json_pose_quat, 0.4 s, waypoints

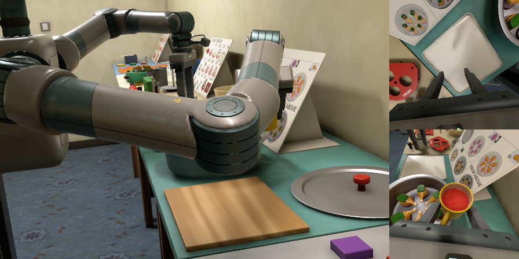R 628 -45 131, 19 68 -71, 96 -27 1, 71. L 500 347 112, 0 0 -100, -51 -86 0, 64. Base. Camera 243 -1159 391, 17 96 -24, 98 -20 -7
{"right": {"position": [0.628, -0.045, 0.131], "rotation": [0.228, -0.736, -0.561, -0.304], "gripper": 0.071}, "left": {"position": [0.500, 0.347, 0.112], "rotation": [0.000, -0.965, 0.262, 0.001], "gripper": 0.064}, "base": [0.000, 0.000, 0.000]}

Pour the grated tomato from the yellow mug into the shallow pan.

{"right": {"position": [0.555, -0.010, 0.121], "rotation": [0.233, -0.737, -0.560, -0.299], "gripper": 0.062}, "left": {"position": [0.500, 0.347, 0.113], "rotation": [-0.001, -0.965, 0.263, -0.002]}}
